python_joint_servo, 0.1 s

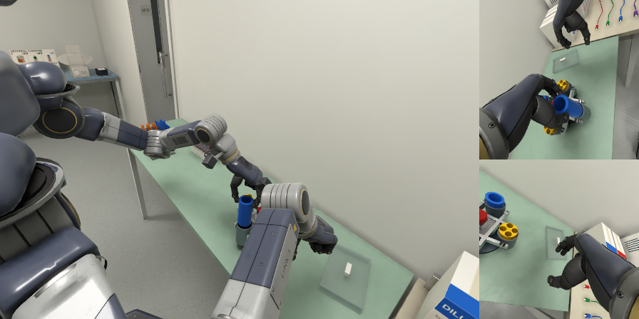R joints 59 73 -84 99 51 -69 41, 548 -252 193, 0 0 -100, 100 1 0, 56, tips 15 11 125, 24 82 125, 7 83 125, -10 40 66, -22 39 59. L joints 12 58 -61 93 42 -82 22, 499 -51 209, -1 -1 -100, -77 64 0, 36, tips 15 -19 124, 24 -71 126, 6 -71 126, -10 -43 56, -22 -42 51. Torso joints 641. Base. Camera 212 -481 657, 44 74 -51, 88 -48 5
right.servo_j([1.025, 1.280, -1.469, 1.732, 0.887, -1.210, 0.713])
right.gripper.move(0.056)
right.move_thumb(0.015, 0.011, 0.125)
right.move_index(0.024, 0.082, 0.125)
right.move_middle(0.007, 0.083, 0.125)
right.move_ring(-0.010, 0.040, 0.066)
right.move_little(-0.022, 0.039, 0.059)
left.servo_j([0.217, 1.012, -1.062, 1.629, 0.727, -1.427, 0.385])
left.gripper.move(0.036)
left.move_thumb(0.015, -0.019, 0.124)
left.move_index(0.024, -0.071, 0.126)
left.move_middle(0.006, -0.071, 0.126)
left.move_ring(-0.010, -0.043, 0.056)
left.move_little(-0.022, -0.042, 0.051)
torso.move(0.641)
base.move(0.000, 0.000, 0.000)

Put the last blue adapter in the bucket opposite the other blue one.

right.move_ring(-0.010, 0.040, 0.065)
right.move_little(-0.021, 0.039, 0.060)
left.servo_j([0.224, 0.988, -1.071, 1.622, 0.714, -1.403, 0.375])
left.gripper.move(0.021)
left.move_thumb(0.016, -0.038, 0.120)
left.move_index(0.022, -0.062, 0.124)
left.move_middle(0.006, -0.061, 0.123)
left.move_little(-0.022, -0.041, 0.051)
